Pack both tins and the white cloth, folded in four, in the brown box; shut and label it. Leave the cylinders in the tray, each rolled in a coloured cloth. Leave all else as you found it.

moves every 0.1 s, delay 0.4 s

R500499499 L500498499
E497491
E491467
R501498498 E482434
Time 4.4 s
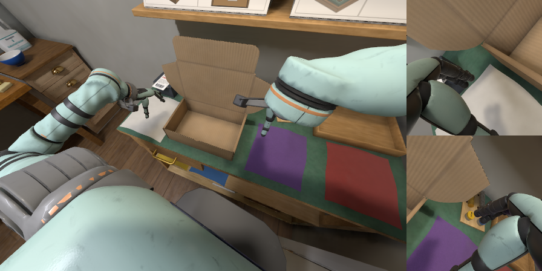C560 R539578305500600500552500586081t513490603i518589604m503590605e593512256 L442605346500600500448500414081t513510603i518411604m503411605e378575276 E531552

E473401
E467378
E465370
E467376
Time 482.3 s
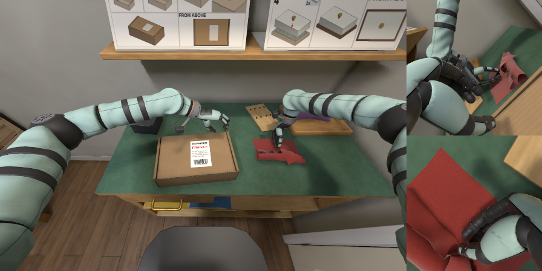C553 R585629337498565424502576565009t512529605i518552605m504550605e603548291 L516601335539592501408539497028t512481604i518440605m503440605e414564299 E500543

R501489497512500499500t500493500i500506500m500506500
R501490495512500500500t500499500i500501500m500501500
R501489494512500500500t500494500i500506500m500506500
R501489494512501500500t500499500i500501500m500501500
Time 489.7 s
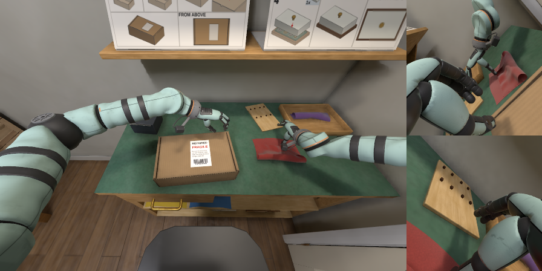C553 R592627349503594534506465594081t512490603i518589604m503590605e626547266 L516601335539592502408539497028t512481604i518440605m503440605e414564299 E500543

R513497498
R514498499502500500500
R514498499502500500500
R514497500502500499500
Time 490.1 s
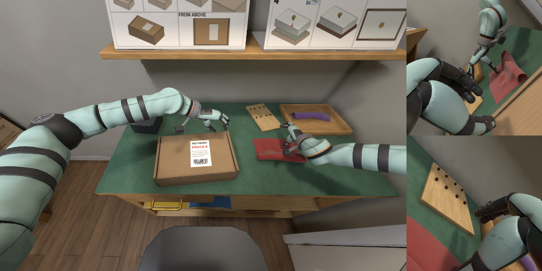C553 R595627347503590543506457590081t512490603i518589604m503590605e628549262 L516601335539592502408539497028t512481604i518440605m503440605e414564299 E500543

R514497500
R514498500e500497500
R513498501
R512496501
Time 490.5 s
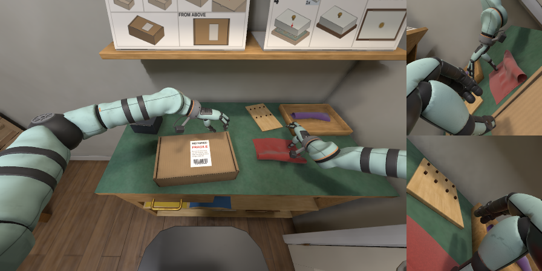C553 R602627347503589546506454589081t512490603i518589604m503590605e629549259 L516601335539592501408539497028t512481604i518440605m503440605e414564299 E500543

R510494499
R506490497499500500500
R503487497
R500486497499500500500
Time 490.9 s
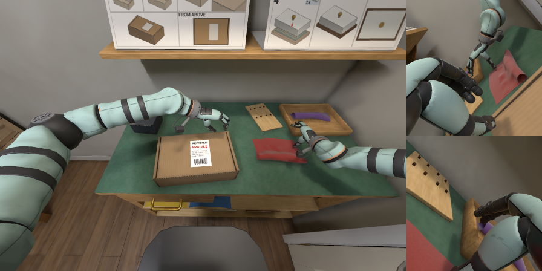C553 R608627348504589546506454588081t512490603i518589604m503590605e629548258 L516600335539592502408539497028t512481604i518440605m503440605e414564299 E500543

R499486496498500500500
R499489497
R499492498
R499495499
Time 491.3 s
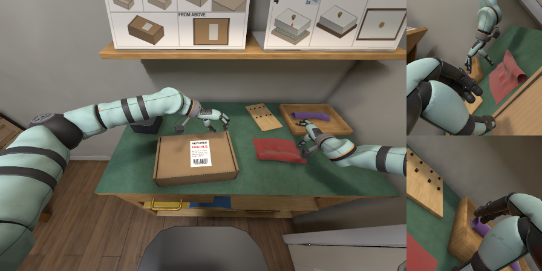C553 R611623347503589545506455589081t512490603i518589604m503590605e630544255 L516600335539592502408539497028t512481604i518440605m503440605e414564299 E500543

hold
hold
Rt505502501i500502499
Rt529519501i501510495m500507499
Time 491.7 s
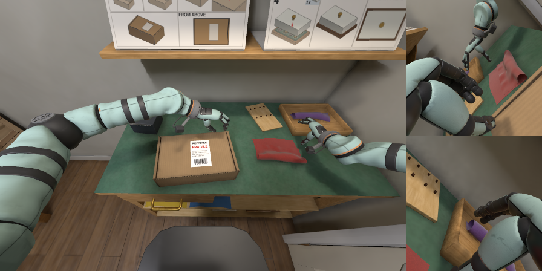C553 R611619346503590544506456590081t512490603i518589604m503590605e631542254 L516600335539592502408539497028t512481604i518440605m503440605e414564299 E500543

Rt548545491i503522487m500516496
Rt546568474i504529480m501528489
Rt516577461i504525480m501529486
Rt492560465m501519488
Rt482535479i501506493m500509492
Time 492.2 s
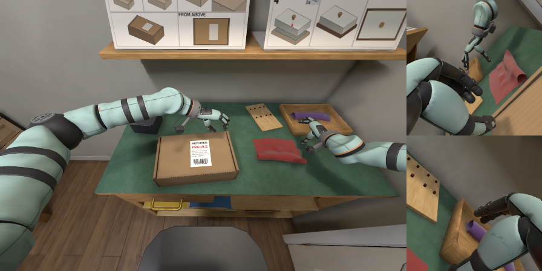C553 R611619346503590544506456590081t528498605i518592603m503593605e630542254 L516600335539592502408539497028t512481604i518440605m503440605e414564299 E500543

Rt489514490i501504495m500505495
Rt493506497i500503497m500505495
R497499496500500501500t495503499
R493501492500500502500i500503497
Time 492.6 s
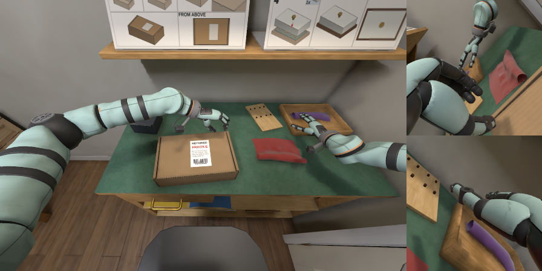C553 R611619346503590544506456590030t558577568i522617586m504623592e630542254 L516600335539592502408539497028t512481604i518440605m503440605e414564299 E500543

R488503488501500504500i500502497
R483506483501500506500i500502497
R481507481502500506500
R481507480502500506500i500501498
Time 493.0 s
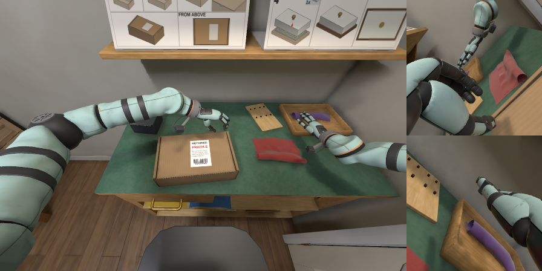C553 R610619345502590544507456590025t548587563i522620583m504628586e631542253 L516600335539592502408539497028t512481604i518440605m503440605e414564299 E500543

R480507480501500507500
R480507481501500507500i501502497
R480508481502500506500i501502497
R480508480502500506500e499508504
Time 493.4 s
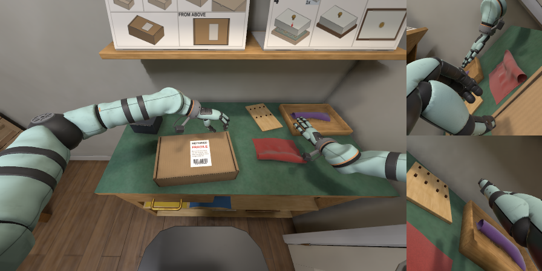C553 R603623338495589546510455589024t546587563i522620583m504628586e632544251 L516600335539592502408539497028t512481604i518440605m503440605e414564299 E500543

R480508480502500507500
R481507481502500507500
R481508481501500507500
R480508481501500507500
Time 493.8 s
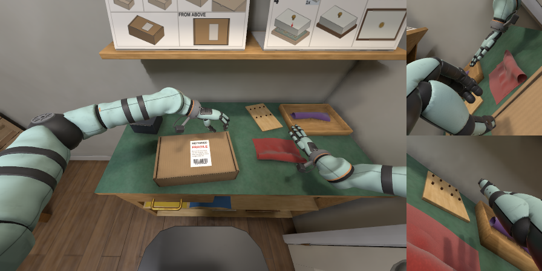C553 R594627330487587548515454587024t546587563i522619584m504629586e632547251 L516600335539592502408539497028t512481604i518440605m503440605e414564299 E500543

R481509481502500506500
R483511483502500505500
R487513487501500504500e499521498
R492516492e499523495
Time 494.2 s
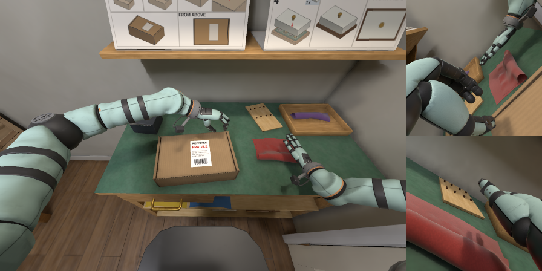C553 R585631322477584550521454586024t546587563i523619584m504629586e632552251 L516601335539592502408539497028t512481604i518440605m503440605e414564299 E500543

R496516496500500501500e499520496
R498514498e498517498
R499508499e499510499
hold
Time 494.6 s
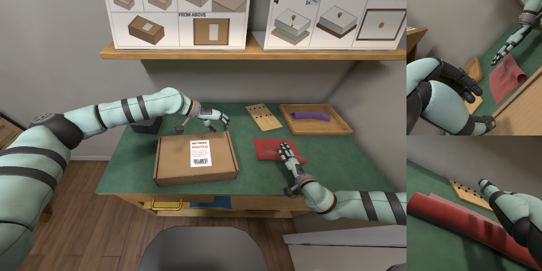C553 R579637316472581552524454585024t546587563i523619584m504629586e632561250 L516601335539592502408539497028t512481604i518440605m503440605e414564299 E500543

hold
hold
hold
R499500499
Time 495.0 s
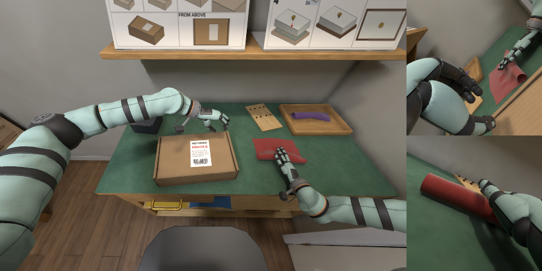C553 R578642315471581552524454585024t546587563i523619584m504629586e631566249 L516600335539592501408539497028t512481604i518440605m503440605e414564299 E500543

hold
R500500499
R500501499i500503496
hold
Ri499503496
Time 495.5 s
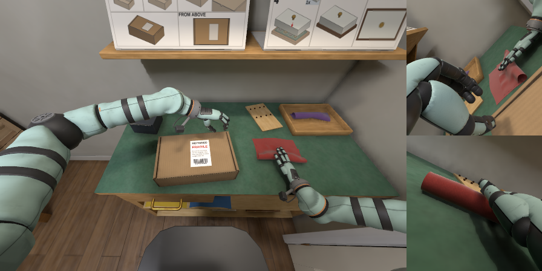C553 R578642315471581552524454585024t546587563i523619584m504629586e631566249 L516600335539592502408539497028t512481604i518440605m503440605e414564299 E500543

Rm499499501
R499501499i499502496
Ri500502495
Ri500502495m498498502
